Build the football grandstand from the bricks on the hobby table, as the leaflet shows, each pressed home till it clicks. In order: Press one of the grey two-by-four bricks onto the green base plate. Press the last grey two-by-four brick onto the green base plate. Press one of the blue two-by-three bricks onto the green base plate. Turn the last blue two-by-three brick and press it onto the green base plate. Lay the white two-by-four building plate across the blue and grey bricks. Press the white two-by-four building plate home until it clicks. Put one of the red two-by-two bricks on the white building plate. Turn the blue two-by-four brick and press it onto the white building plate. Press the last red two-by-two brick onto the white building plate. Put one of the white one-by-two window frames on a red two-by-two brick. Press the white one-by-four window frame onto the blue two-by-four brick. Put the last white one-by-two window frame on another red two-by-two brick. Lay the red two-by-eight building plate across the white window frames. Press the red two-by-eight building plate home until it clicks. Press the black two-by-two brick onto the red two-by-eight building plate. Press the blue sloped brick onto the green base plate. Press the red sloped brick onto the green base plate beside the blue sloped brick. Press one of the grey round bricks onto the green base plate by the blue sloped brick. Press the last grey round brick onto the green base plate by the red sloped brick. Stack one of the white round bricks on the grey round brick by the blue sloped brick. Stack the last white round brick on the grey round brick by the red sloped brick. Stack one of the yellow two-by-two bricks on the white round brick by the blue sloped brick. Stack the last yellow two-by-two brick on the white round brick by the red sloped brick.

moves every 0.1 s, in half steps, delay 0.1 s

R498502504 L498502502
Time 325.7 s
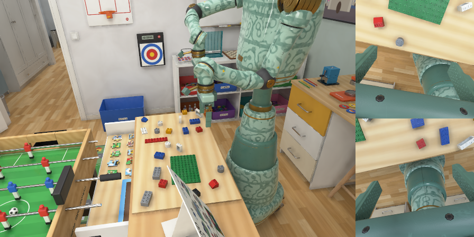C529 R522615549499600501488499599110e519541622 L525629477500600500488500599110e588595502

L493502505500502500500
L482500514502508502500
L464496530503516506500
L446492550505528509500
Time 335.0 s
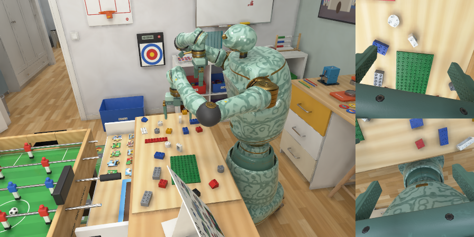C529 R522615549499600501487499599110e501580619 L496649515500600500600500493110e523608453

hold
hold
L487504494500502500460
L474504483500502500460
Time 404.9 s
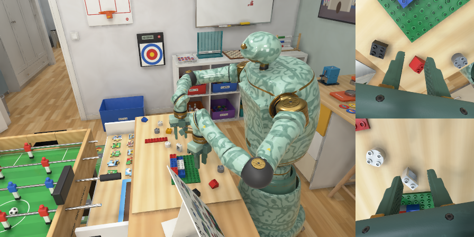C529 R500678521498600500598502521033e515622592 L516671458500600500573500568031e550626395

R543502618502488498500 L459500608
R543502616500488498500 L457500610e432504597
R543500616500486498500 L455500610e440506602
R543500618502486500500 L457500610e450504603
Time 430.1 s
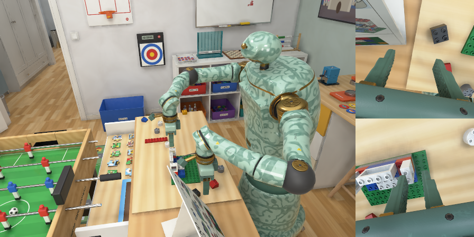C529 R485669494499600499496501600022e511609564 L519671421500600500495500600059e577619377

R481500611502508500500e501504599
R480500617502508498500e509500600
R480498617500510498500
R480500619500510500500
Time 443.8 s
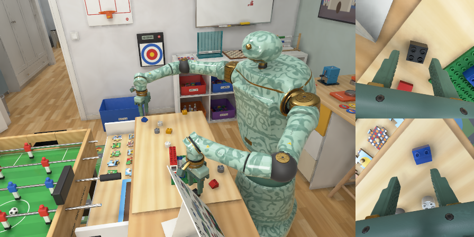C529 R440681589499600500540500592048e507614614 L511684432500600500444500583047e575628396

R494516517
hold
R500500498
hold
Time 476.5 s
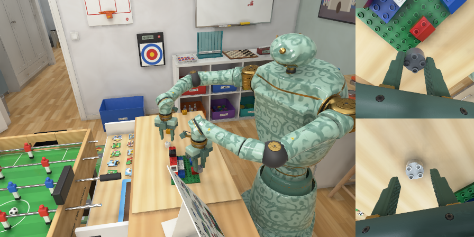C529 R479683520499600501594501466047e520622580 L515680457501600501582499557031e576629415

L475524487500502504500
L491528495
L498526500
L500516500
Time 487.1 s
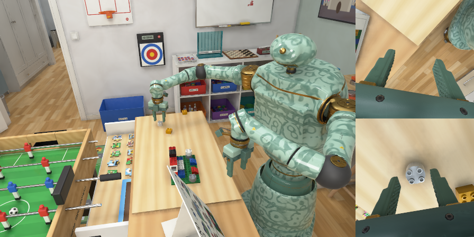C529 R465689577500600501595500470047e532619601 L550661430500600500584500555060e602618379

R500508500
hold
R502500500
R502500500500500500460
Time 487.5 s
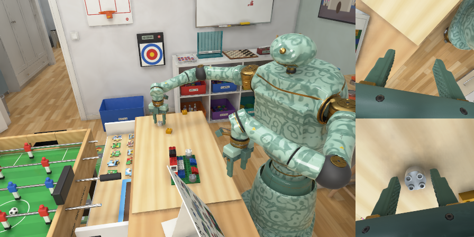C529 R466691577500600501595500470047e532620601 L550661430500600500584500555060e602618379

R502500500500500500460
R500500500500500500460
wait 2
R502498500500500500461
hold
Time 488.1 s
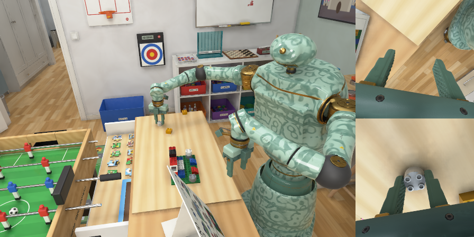C529 R465691577500600501595500470030e532620601 L550661430500600500584500555060e602618379

hold
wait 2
R505480493
R508458479500498500500
R517430454500496500500
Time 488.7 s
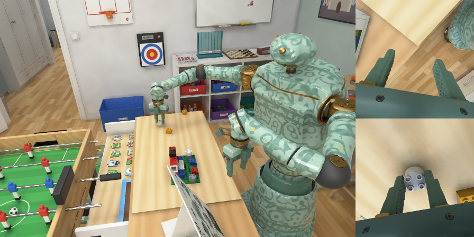C529 R466687575500600501595500470030e532619601 L550661430500600500584500555060e602618380

R527410427500494500500
R535404405500490500500
R541410390500490498500
R542436384500490498500
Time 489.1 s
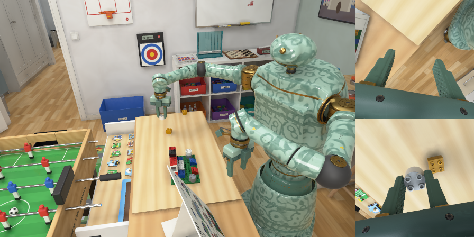C529 R473667555499600501597501476030e530613600 L550661430500600500584500555060e602618380

R542462384500490500500
R542482384500490500500
R542494384498490498500
R542500384498490498500
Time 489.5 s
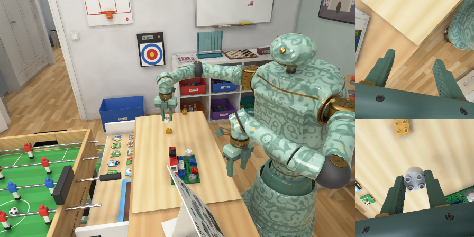C529 R482662530500600501599501483030e523612589 L550661430500600500584500555060e602618380

R542500384500490500500
R541498386500490500500
R541498386498490500500
R541500388498490500500
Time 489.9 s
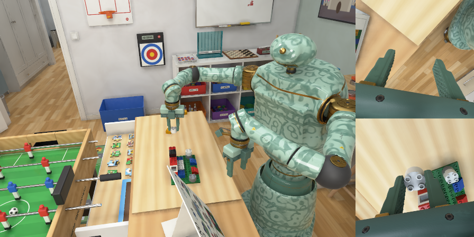C529 R491663504500600501600500491030e516613571 L550661430500600500584500555060e602618380

R541500388498490500500
R541498386498490500500
R541498386498490500500
R541504386500488500500
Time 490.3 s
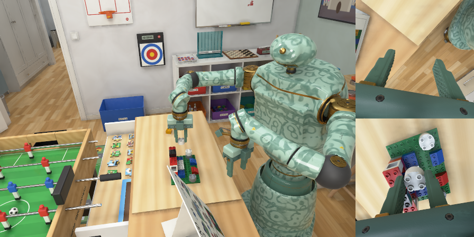C529 R500663479500600501600500499030e514613549 L550661430500600500584500555060e602618380

R539512390500490500500
R534530401498492502500
R530552419498492502500
R518568446
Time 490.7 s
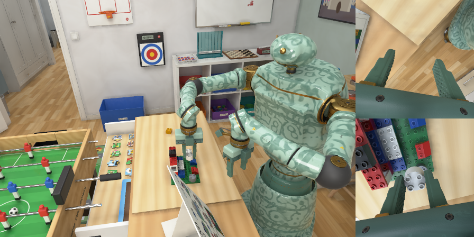C529 R507668459500600502600500505030e516614532 L550661429500600500584500555060e602618380

R509570473498498500500
R503554492
R500534500
R500516502
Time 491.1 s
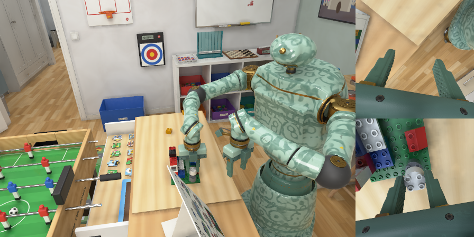C529 R509681453500600501600500507030e519623524 L550661430500600500584500555060e602618380

hold
R500500502
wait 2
R500504500
R500510500
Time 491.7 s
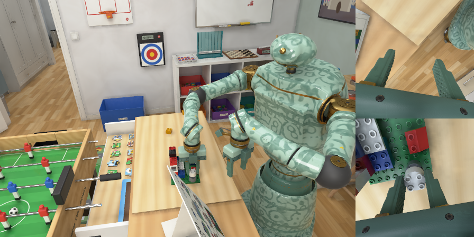C529 R509682453500600501600500507030e519624524 L550661429500600500584500555060e602618379

R500510500
R500508500
R502510500
R502516500
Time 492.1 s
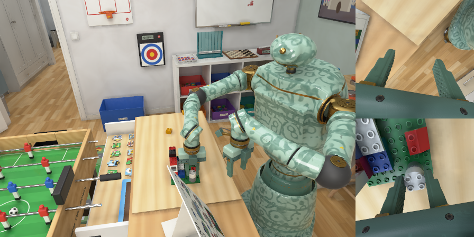C529 R509684453500600501600500507030e520625524 L550661429500600500584500555060e602618379

R502520502e504520500
R500520502
hold
hold
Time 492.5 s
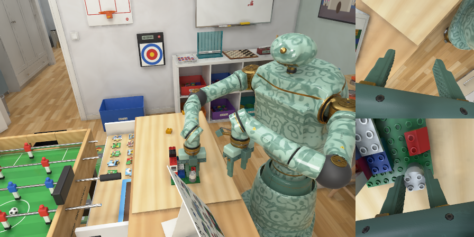C529 R509685453499600501600501507030e520626524 L551661430500600500584500555060e602618380

hold
R500510502
R500502502500500500510
R500500502500500500508
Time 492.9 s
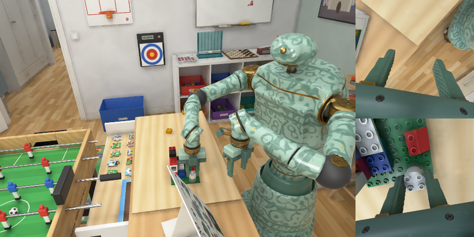C529 R509685453499600500600501507030e520626524 L551661430500600500584500555060e602619380

hold
R502498500
R502494500
R500480504
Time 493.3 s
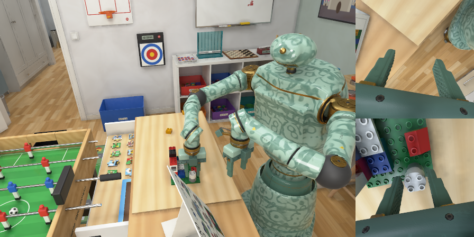C529 R509685453499600501600500507038e520626524 L550661429500600500584500555060e602618380

R496462514
R492434535500502500500
R485412557500506500500
R479416580500508500500
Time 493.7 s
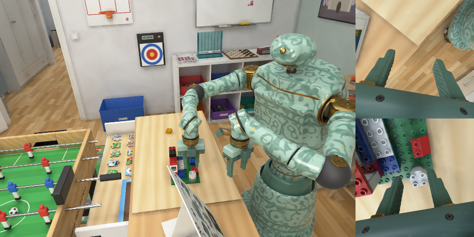C529 R506672460499600500600501505038e516618532 L550661429500600500584500555060e602618380

R475432598502508500509
R472460605502508498500
R472484605500510498500
R470496605500510500500e503506597
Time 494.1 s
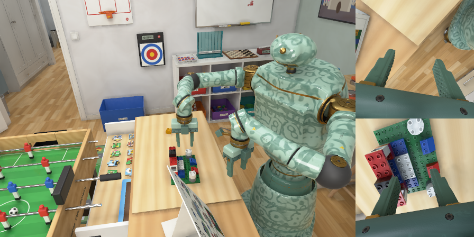C529 R500662482499600500600501498047e514613553 L550661429500600500584500555060e602618380

R471500607502510500500
R471502607502510500500
R472500605502510500500
R472498603502508498500
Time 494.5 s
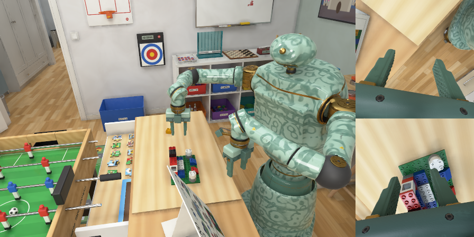C529 R495662502499600500600501491047e516613569 L550661430500600500584500555060e602618379

R470500603500508500500
R472506605500510500500
R472516603502510500500
R472536603502510500500
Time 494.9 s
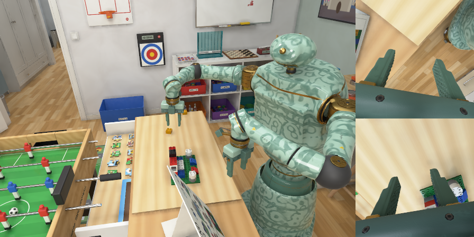C529 R488663526500600500599500485047e522613587 L550661430500600500584500555060e602618379

R470556601500510500500
R473570596500508500500
R476570584500508500500
R483554560
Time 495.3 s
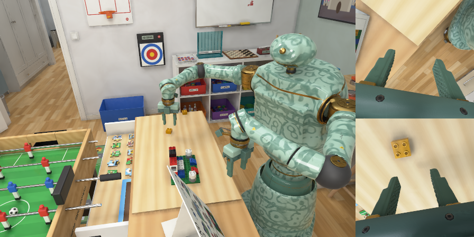C529 R481679549500600500597500477047e531617601 L550661430500600500584500555060e602618379

R492532537502504502500
R496514516
hold
hold
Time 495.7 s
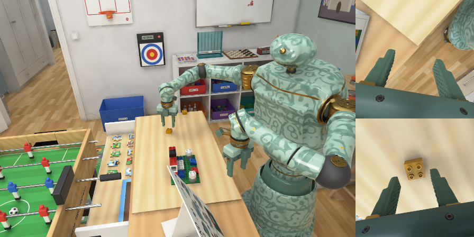C529 R480683554499600501597501476047e533618602 L550661430500600500584500555060e602618379

R502498500
R502500500
R502512500
R502524502
R502532502
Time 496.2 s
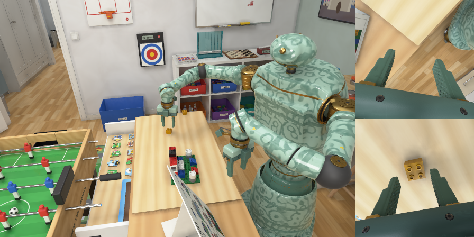C529 R480684554499600501597501476047e533618602 L550661430500600500584500555060e602618379

R502534500500502500500
R500522500
R500510500
hold
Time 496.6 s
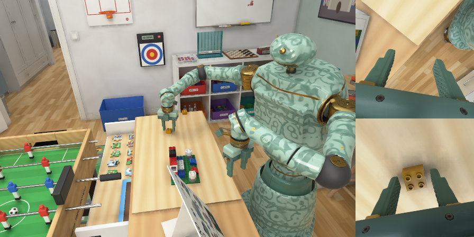C529 R480691555499600501597501475047e532620602 L550661430500600500584500555060e602618379

hold
R502500500500500500460
R502500500500500500460
R502498500500500500461
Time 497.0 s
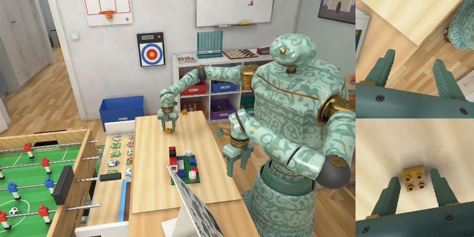C529 R480691555499600501597501475031e533621602 L550661430500600500584500555060e602618379

hold
hold
hold
R503482494500498500500
R508460483
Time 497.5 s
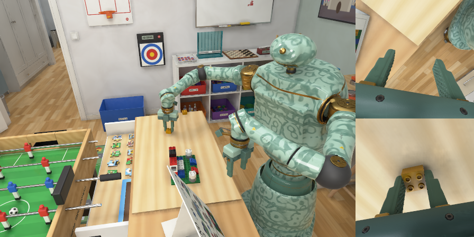C529 R480691555499600501597501475030e533621602 L550661430500600500584500555060e602618379

R519434460500494500500
R527422439500490500500
R535436420500488500500
R541462408500486498500
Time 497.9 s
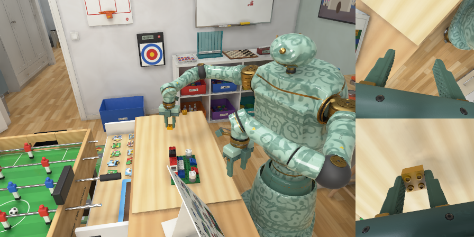C529 R484677544499600501598501480030e530617599 L550661430500600500584500555060e602618379

R541484404500486498500
R541494404500486500500
R541498404498484500500
R541500404498486500500
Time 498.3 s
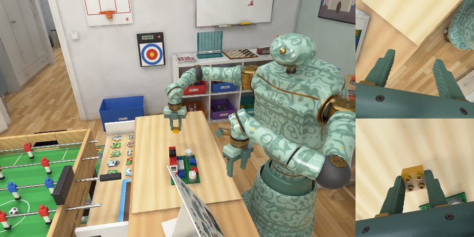C529 R492674525499600501599501490030e524617590 L550661430500600500584500555060e602618379

R541500404498486500500
R541498406500486500500
R538498418500486500500
R530500433498490500500
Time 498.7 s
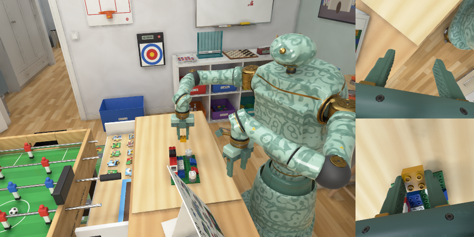C529 R502674502499600501600501502030e516619570 L550661429500600500584500555060e602618379

R519502456498494500500
R511506477
R505512491500498500500
R502518498
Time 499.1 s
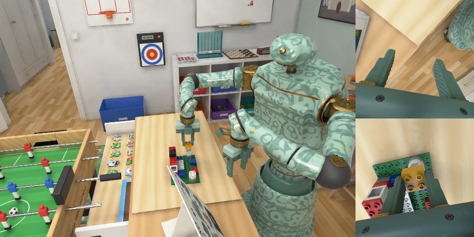C529 R506675493499600501600501506030e515620564 L550661430500600500584500555060e602618379

hold
hold
hold
R500500500
R500502500
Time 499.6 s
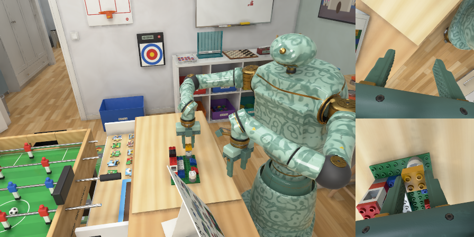C529 R506677493499600501600501507030e515621564 L550661430500600500584500555060e602618379

R502506500
R504512500
R502512500
R500508500
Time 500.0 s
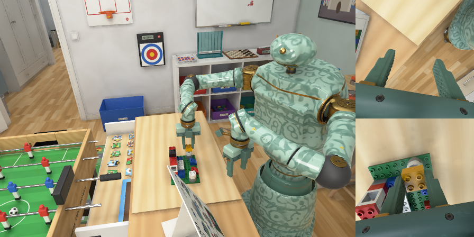C529 R506679493499600501600501507030e515622564 L550661430500600500584500555060e602618379

R502510500500502500500
R502516500
R502520502
R500520502
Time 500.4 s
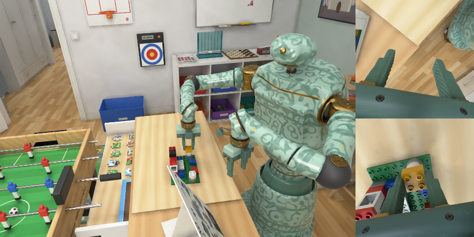C529 R506680493499600501600501506030e515623564 L551661430500600500584500555060e602618380

hold
hold
hold
R500512502
R502504502500500500510
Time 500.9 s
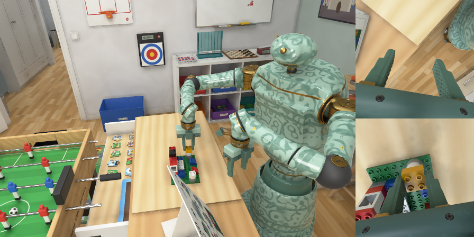C529 R506680493499600501600501506030e516623564 L551661430500600500584500555060e602619380

R502502502500500500508
R500494500
R502478502
R501464508
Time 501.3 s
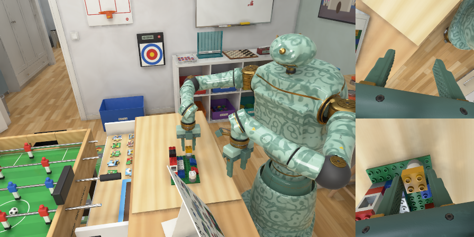C529 R506680493499600501600501506038e515622565 L550661430500600500584500555060e602618379

R501450530
R500444556500498500500
R500462587
R497484610500498498509
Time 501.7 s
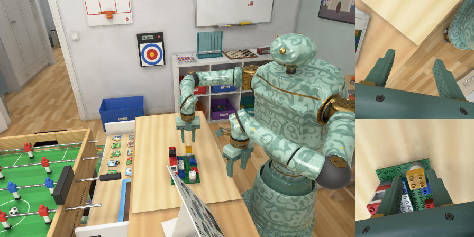C529 R506671500499600501600501507038e516617571 L550661429500600500584500555060e602618379

R498496621500498498500
R498500623502496500500
R500500625
R500500625
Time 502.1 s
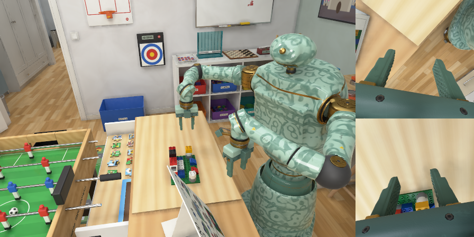C529 R505669525499600500600501509047e526615594 L550661430500600500584500555060e602618379

R497500627500498498500
R498500625500496498500
R498500625
R498500625502498500500
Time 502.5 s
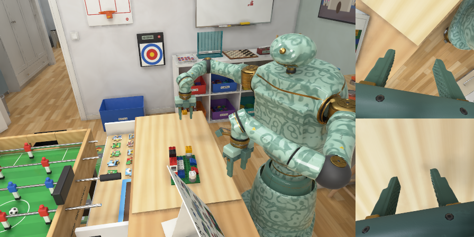C529 R505669552500600500599500511047e544612613 L550661430500600500584500555060e602618379

R498500625502498500500
R498502623502498500500
R498512623502496500500e567494528
R498528623e558500521
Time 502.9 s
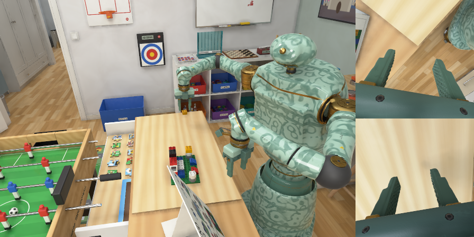C529 R504669580500600500599500512047e562609624 L550661430500600500584500555060e602618379

R497548614
R496560600502498500500
R498550572
R501532544
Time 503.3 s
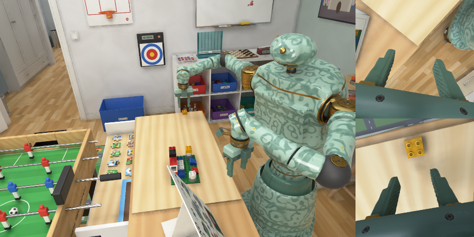C529 R504679605500600500599500514047e571609627 L550661430500600500584500555060e602618380

R502516520
hold
hold
hold
